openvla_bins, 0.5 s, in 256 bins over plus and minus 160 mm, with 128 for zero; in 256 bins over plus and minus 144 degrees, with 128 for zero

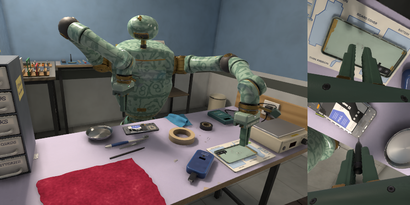R -135 25 839, -6 94 33, -35 29 -89, 11. L 344 151 707, -1 97 24, -77 14 -62, 12. Base. Camera 419, 5 -94 -34

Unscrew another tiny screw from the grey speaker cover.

127 134 130 128 128 128 0 128 128 128 128 128 128 28 128 128 128
